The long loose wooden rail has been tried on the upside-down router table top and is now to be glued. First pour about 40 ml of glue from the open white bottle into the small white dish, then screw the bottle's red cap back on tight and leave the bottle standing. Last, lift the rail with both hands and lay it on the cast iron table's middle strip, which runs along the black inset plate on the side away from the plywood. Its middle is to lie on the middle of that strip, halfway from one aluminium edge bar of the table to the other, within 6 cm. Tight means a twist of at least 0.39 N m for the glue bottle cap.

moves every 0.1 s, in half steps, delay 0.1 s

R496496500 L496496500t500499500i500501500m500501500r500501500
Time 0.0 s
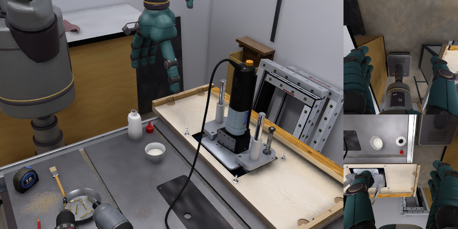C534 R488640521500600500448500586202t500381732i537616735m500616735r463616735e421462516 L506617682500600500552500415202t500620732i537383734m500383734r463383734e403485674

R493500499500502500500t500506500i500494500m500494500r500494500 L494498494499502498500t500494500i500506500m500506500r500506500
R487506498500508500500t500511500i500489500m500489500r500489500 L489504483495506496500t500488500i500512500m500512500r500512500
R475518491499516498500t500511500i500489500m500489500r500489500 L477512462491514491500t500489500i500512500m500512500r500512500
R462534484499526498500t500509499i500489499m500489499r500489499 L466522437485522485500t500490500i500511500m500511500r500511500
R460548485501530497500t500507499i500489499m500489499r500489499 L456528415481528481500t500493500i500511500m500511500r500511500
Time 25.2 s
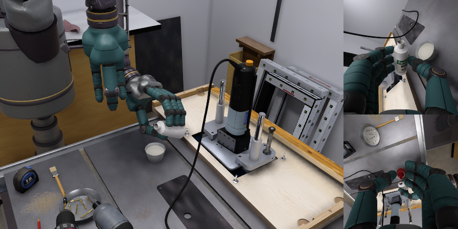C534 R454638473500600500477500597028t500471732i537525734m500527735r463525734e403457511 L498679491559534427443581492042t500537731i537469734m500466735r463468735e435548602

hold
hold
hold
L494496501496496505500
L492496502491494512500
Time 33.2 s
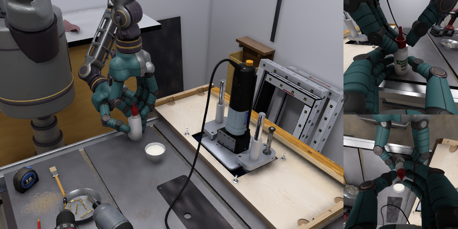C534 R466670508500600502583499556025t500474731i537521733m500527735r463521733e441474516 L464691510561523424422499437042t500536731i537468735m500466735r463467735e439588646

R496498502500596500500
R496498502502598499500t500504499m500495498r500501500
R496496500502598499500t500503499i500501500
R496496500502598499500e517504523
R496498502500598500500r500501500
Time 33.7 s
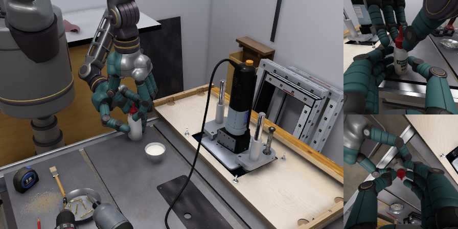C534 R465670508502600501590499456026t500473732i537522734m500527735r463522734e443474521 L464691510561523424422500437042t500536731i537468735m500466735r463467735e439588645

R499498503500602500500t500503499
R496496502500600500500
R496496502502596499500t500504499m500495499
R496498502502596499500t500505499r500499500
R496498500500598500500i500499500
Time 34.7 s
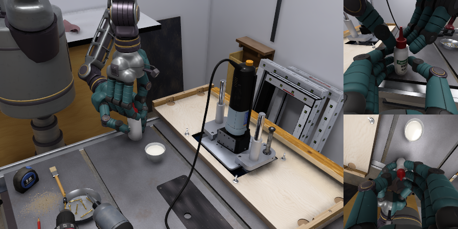C534 R465670508501600499435500424026t500473732i537522734m500527735r463522734e453477543 L464691510561523424422500437042t500536731i537469735m500466735r463467735e439588645

R498498501498596501500
R499498503500594500500
R498498501499592498500
R497498499498592501500
R498496501500594500500t500504499m500495499
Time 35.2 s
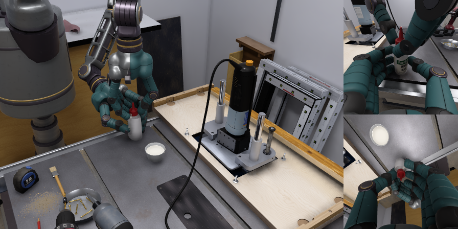C534 R465670509500600499400500507026t500472732i537523734m500527735r463523734e460483559 L464691511561523424422500437042t500536731i537469734m500466735r463467735e439588645

R498498501500594500500e521534548
R497498499500580500500
R497498499500560500500
R496496502500536500500
Rt500503499m500496499
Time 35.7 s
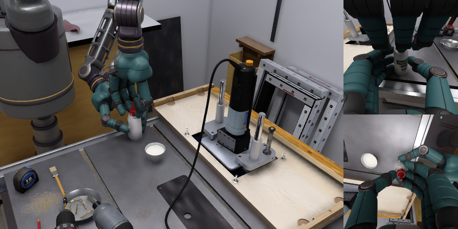C534 R466670508498600500435499576026t500473732i537523734m500527735r463523734e464489569 L464691511561523424422500437042t500536731i537469734m500466735r463467735e439588646

R496498502
hold
hold
hold
hold
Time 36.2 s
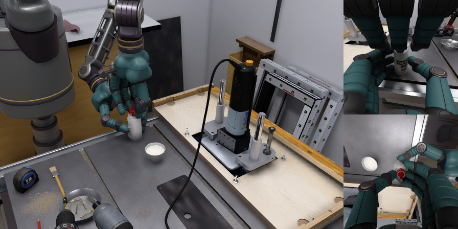C534 R466670508498600500439499579026t500473732i537523734m500527735r463523734e464490570 L464691510561523424422500437042t500536731i537469734m500466735r463467735e439588646

hold
hold
hold
hold
R498496501500502500500t500501499m500498499
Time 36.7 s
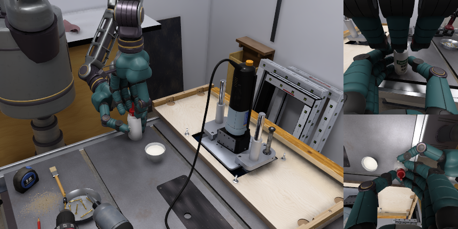C534 R466670508498600500439499579026t500473732i537523734m500527735r463523734e464490570 L464691510561523424422500437042t500536731i537469734m500466735r463467735e439588646

Rt500501500m500499500
Rt500499500i500501500m500501500r500501500
R496498500t500498500i500502500m500502500r500502500
Rt500497500i500503500m500503500r500503500
Rt500497500i500504500m500503500r500504500
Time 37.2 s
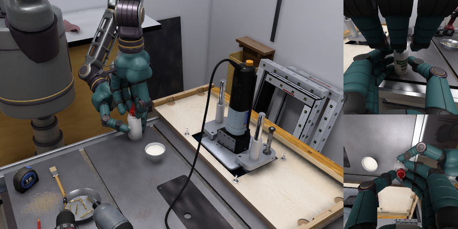C534 R466671508498600500439499580029t500471732i537524734m500528736r463524734e464490570 L464691510561523424422500437042t500536731i537469734m500466735r463467735e439588646

Rt500495499i500506500m500504499r500506500
Rm500502499
Ri500504500
Rt500499500
Rr500501500
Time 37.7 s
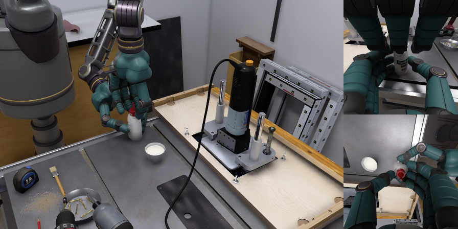C534 R466671508498600500439499580038t500466731i537530734m500532735r463530734e464490570 L464691510561523424422500437042t500536731i537469734m500466735r463467735e439588645

hold
hold
hold
hold
hold
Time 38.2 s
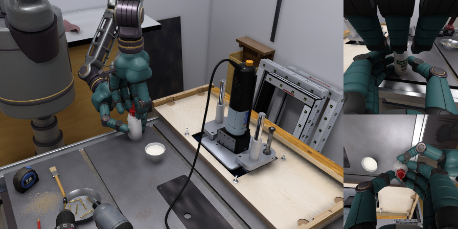C534 R466671508498600500439499580038t500466732i537531734m500532735r463531734e464490570 L464691510561523424422500437042t500536731i537469734m500466735r463467735e439588645

hold
hold
hold
hold
R500496504501472497500
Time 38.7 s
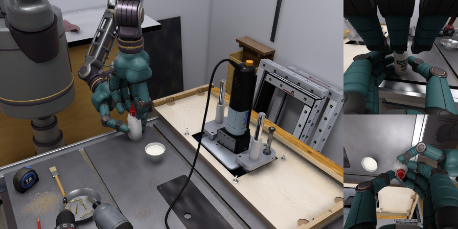C534 R466671508498600500439499580038t500466732i537531734m500532735r463531734e464490570 L464691510561523424422500437042t500536731i537469734m500466735r463467735e439588645

R503496510500442496500e494486476
R501496511500430496500e493486479
R499496514501430497500t500502500i500498500m500497500r500498500
R494498515500430500500t500504500i500496500m500495500r500496500
R493498513500436500500t500504500m500495500
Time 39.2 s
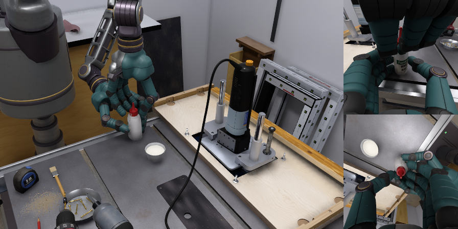C534 R467671511500600500409500542037t500466732i537531734m500531735r463531734e462486565 L464691510561523424422500437042t500536731i537469734m500466735r463467735e439588645

R496496509500462500500t500504500i500496500m500495500r500496500
R497496504500488500500t500504500i500496500m500495500r500496500
Rt500504500i500496500m500495500r500496500
Rt500504500i500496500m500495500r500496500
Rt500504500i500496500m500495500r500496500
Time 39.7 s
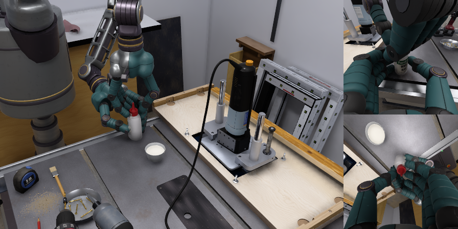C534 R466671513500600500401500512022t500472732i537524734m500523735r463524734e460484562 L464691510561523424422500437042t500536731i537469734m500466735r463467735e439588645

Rt500504500i500496500m500495500r500496500
Rt500504500i500496500m500500499r500496500
Rt500504500i500496500m500501499r500496500
Rt500504500i500496500r500496500
Rt500499500i500501500r500496500
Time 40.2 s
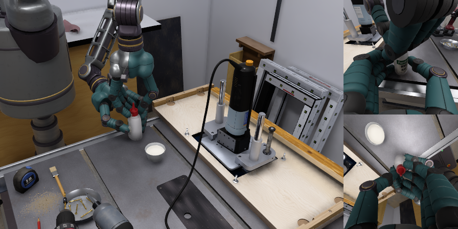C534 R466671512500600500401500512016t500477732i537520735m500522734r463519734e460484562 L464691510561523424422500437042t500536731i537469735m500466735r463467735e439588645

Ri500501500r500496500
Rr500496500
Rr500496500
Rr500496500
Rr500496500
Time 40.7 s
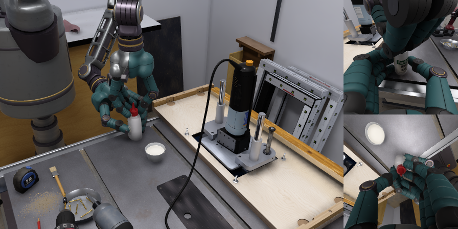C534 R466671512500600500401500512018t500476732i537521735m500522734r463513734e460484562 L464691510561523424422500437042t500536731i537469735m500466735r463467735e439588645

Rt500504499i500497499m500498500r500499500
Rt500512496i500493498m500494498r500497498
Rt500519492i500490496m500491496r500493496
Rt500515494m500492497r500494497
Rt500514494i500490496m500492497
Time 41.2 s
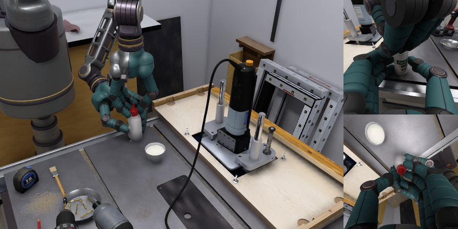C534 R466671512500600500401500512012t500481730i537519734m500521734r463508732e460484562 L464691510561523424422500437042t500536731i537469734m500466735r463467735e439588645

Rt500514494i500489496m500491497r500498499
R498494501501508497500
R500494500501520497500t500515494i500488496m500490497r500498500
R500496500500528500500r500498500
R502496499500530500500e512518523
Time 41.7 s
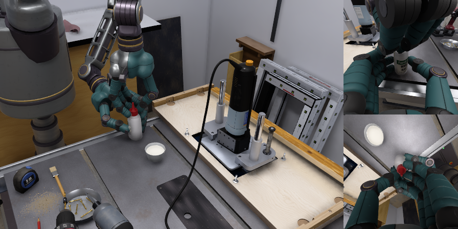C534 R467671512501600500402501519011t500482730i537519734m500521734r463504730e460484562 L464691510561523424422500437042t500536731i537469734m500466735r463467735e439588645

R502496499500530500500
R502494499500532500500
R501494497499532498500m500489496r500496498
R501496497499532498500
R503496496499534498500m500490497r500492497
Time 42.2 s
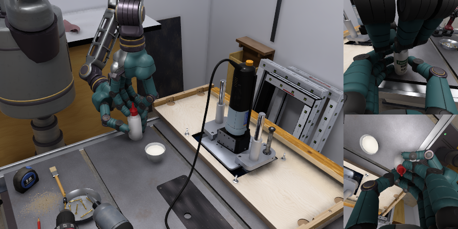C534 R468671512500600500411500546010t500482730i537518734m500520734r463507732e462487567 L464691510560523423421499438042t500536731i537468734m500466735r463467735e439588646

R503496496497534499500
R501496497498534501500 Li500511497m500513496r500514495
R501496497498534501500i500491497r500501501
R499496498499526498500
R497496499499514498500
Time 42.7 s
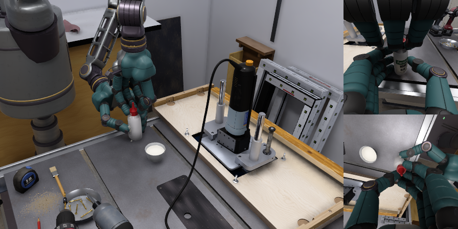C534 R469671511500600500428499570009t500483730i537518734m500519734r463500730e464489570 L464691510560523423421500439041t500535731i537468735m500466735r463466735e439587646

hold
Lt500482495i500512496r500515495
hold
hold
hold
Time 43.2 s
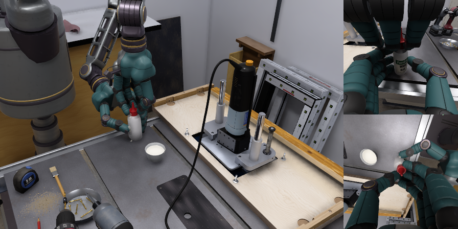C534 R469671511500600500431500573009t500483730i537518734m500520734r463502731e464489570 L464691510560523423421500439041t500535730i537468735m500465735r463466735e439587646

hold
hold
hold
R496496502499490498500t500508497i500494498m500494498
R495496503499480498500t500501500i500499500m500499500
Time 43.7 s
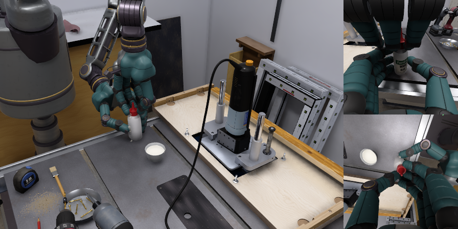C534 R469671511500600500431500573009t500483730i537518734m500520734r463502731e464489570 L464691510560523423421500439041t500535730i537468735m500465735r463466735e439587646

R495494503500486500500t500499500i500501500m500501500r500501500
Rt500499500i500501500m500502500r500502500e505508502
Rt500498499i500502499m500502499r500503500
Rt500498499i500503499m500503499r500504500 Lt500486497i500509498m500510497r500511497
R496496500t500491500i500509500m500508500r500513502 Lt500495499i500503499m500503499r500504499
